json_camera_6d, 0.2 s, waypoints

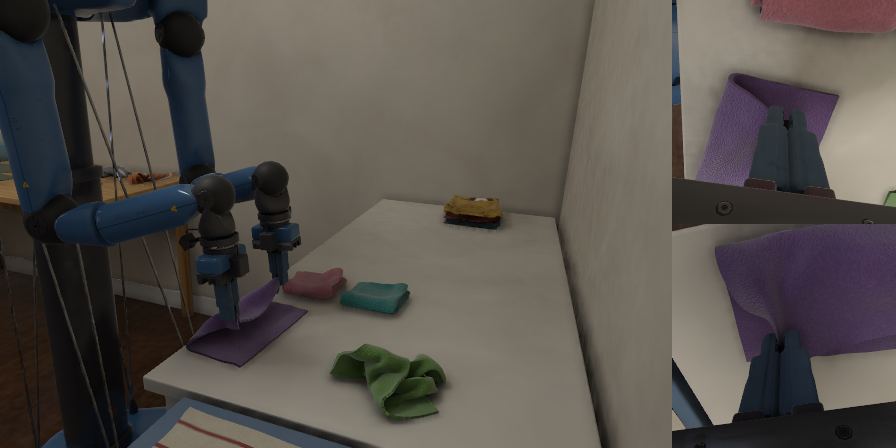R -200 166 892, 7 97 25, 36 -25 90, 5. L -124 120 1058, 6 97 24, 93 3 -37, 5. Base. Camera 1287, 2 -96 -28
{"right": {"position": [-0.200, 0.166, 0.892], "rotation": [-0.931, -0.026, 0.365, 0.359, -0.254, 0.898], "gripper": 0.005}, "left": {"position": [-0.124, 0.120, 1.058], "rotation": [0.361, -0.250, 0.899, 0.931, 0.030, -0.365], "gripper": 0.005}, "base": [0.000, 0.000, 0.000]}

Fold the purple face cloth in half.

{"right": {"position": [-0.188, 0.182, 0.891], "rotation": [-0.933, -0.067, 0.355, 0.360, -0.259, 0.896], "gripper": 0.000}, "left": {"position": [-0.106, 0.134, 1.053], "rotation": [0.360, -0.250, 0.899, 0.932, 0.072, -0.354], "gripper": 0.000}, "base": [0.000, 0.000, 0.000]}
